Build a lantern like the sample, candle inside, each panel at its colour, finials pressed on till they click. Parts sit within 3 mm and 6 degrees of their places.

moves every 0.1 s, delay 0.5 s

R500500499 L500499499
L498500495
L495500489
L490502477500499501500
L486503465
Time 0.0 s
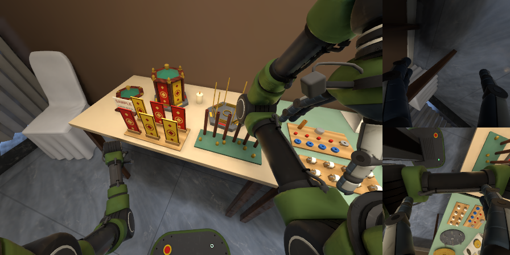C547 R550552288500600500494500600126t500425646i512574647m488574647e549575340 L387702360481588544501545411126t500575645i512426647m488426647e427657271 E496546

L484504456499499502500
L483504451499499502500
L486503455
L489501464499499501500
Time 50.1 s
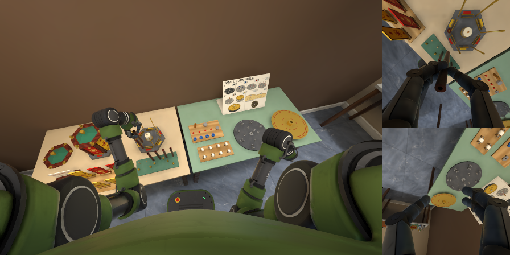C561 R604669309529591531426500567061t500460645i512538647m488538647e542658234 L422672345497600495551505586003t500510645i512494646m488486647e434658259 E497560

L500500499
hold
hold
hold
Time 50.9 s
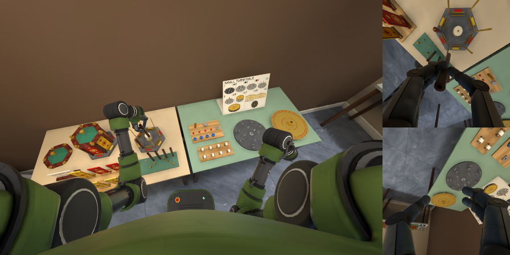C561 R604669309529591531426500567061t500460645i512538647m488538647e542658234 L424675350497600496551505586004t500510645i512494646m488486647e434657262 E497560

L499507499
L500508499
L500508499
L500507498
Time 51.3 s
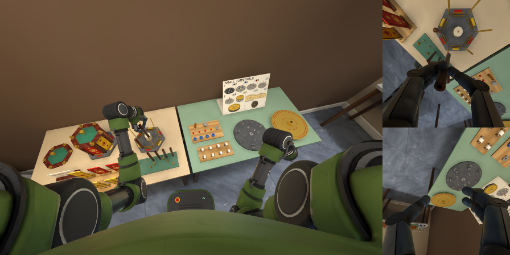C561 R604669309528591531426500567061t500460645i512538647m488538647e542658234 L423676350497600496551505586004t500510645i512494646m488486647e434657262 E497560

hold
hold
hold
hold
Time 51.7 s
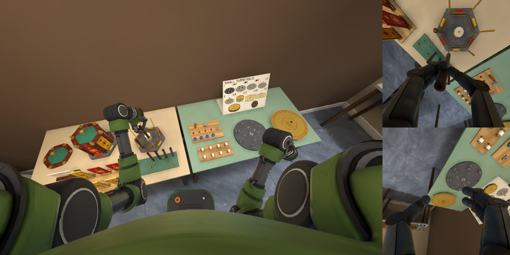C561 R604669309528591531426500567061t500460645i512538647m488538647e542658234 L423679350497600496551505586004t500510645i512494646m488486647e434658261 E497560

L502509501
L503521503
L503537503
L503549503
L502559501
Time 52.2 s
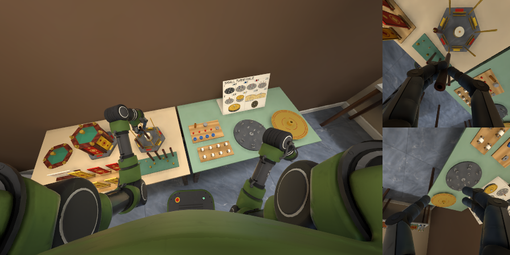C561 R604669309529591531426500567061t500460645i512538647m488538647e542658234 L423680349497600496551505586004t500510645i512494646m488486647e435658260 E497560

L501565500t500494498m500509497
L500567499t500493497i500501499m500510496
L500565499t500492497i500502499
L500554499t500493497i500501499
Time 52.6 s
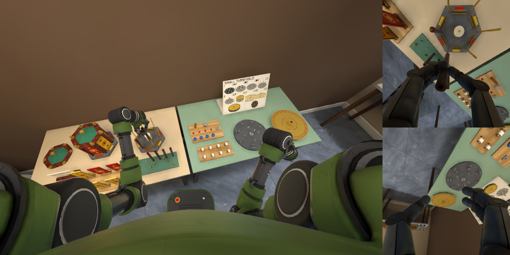C561 R604669309528591531426500567061t500460645i512538647m488538647e542658234 L424690351497600495551505586004t500510645i512494646m488486647e435658258 E497560

L500540499t500495498m500508497
L500524499t500498499m500503499
L500512499t500501500i500499500m500499500
Lt500502500i500498500m500498500
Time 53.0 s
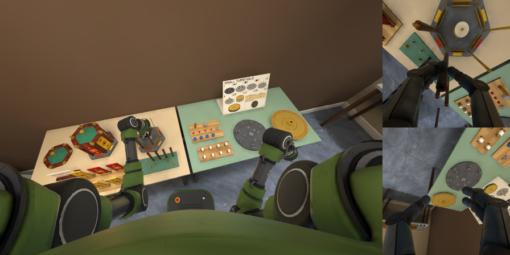C561 R604669309528591531426500567061t500460645i512538647m488538647e542658234 L424712351497600495551506586003t500510645i512494646m488486646e436659255 E497560

L500500499t500504500i500496500m500497500
L500492499t500505500i500495501m500496500
L500481499t500510500i500485501m500490500
L500465499m500493500
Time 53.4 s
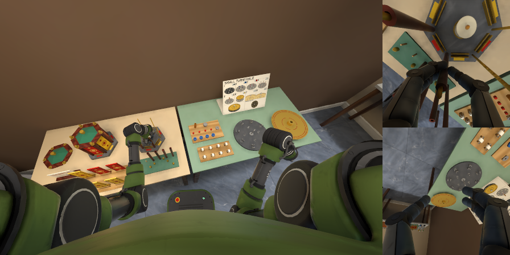C561 R604669309528591531426500567061t500460645i512538647m488538647e542658234 L424723351497600495551505586004t500511645i512494646m488485647e436659255 E497560

L500453499t500506500i500490500m500498500
L500445498t500503500i500496500
L500443494
L500450480
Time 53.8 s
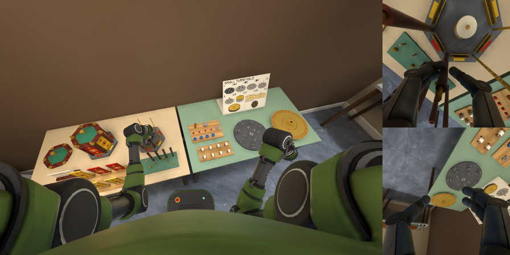C561 R604669309529591531426500567061t500460645i512538647m488538647e542658234 L424721351497600496551505586016t500517645i512488646m488480647e436659254 E497560

L501462464
L501482449
L502502443
L502522447
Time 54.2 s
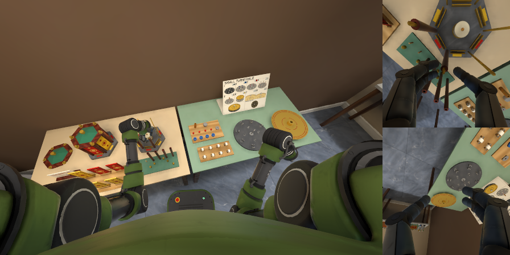C561 R604669309529591531426500567061t500460645i512538647m488538647e542658234 L424705351497600496551505586028t500523645i512478647m488477647e436659254 E497560

L502535457
L501537472500501500500
L500531484
L500520493
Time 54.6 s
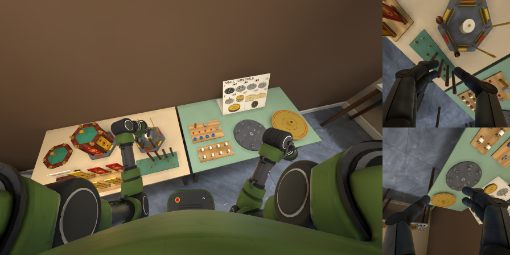C561 R604669309529591531426500567061t500460645i512538647m488538647e542658234 L424697335497600496551505586028t500523645i512478647m488478647e439659243 E497560

hold
hold
hold
hold
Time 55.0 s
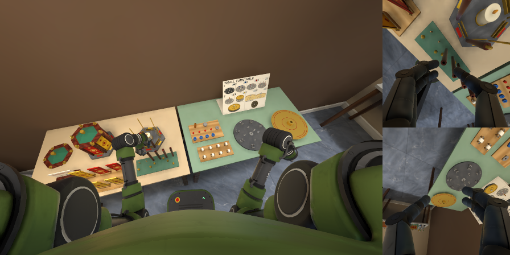C561 R604669310528591531426500567061t500460645i512538647m488538647e542658235 L424708326498600496552504586028t500523645i512478647m488478647e443658232 E497560

L500508498
L500518498500499500500t500497500i500504500m500504500
L500531498t500496500i500505500m500505500
L500539499t500496500i500505500m500505500
L500537499t500496500i500505500m500505500
